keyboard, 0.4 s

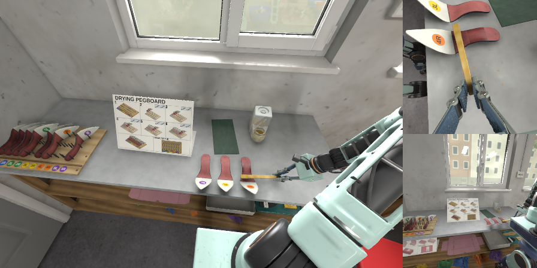R 363 721 361, -44 88 19, 5 -18 98, 13. Base. Head 6 49. Camera 762, 0 75 66, 100 0 0

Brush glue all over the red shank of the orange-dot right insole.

> f2 x3
